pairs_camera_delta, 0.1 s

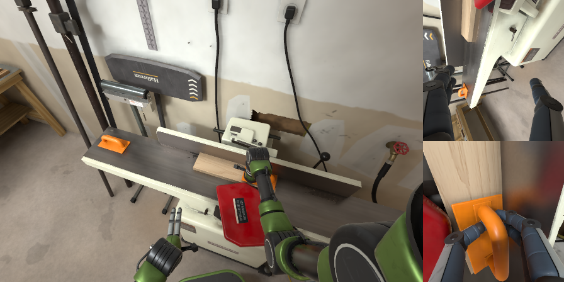R 200 153 1019, 19 11 98, 28 -96 6, 2, tips 0 -8 143, 12 11 147, -12 10 146. L -131 337 799, -2 -21 98, 1 98 21, 126, tips 0 75 145, 12 -74 147, -12 -74 147. Base. Camera 948, 0 -61 -79

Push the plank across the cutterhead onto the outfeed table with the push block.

R: position x=-21 y=+6 z=+15 rotation rx=-0.9 ry=-0.6 rz=+0.2 grip=+37 thumb thumb_x=+0 thumb_y=-37 thumb_z=+7 index index_x=+0 index_y=+0 index_z=+0 middle middle_x=+0 middle_y=+0 middle_z=+0 | L: position x=-1 y=-1 z=+2 rotation rx=-0.2 ry=+0.0 rz=+0.0 thumb thumb_x=+0 thumb_y=+0 thumb_z=+0 | base forward=+0 left=+0 turn_left=+0.0
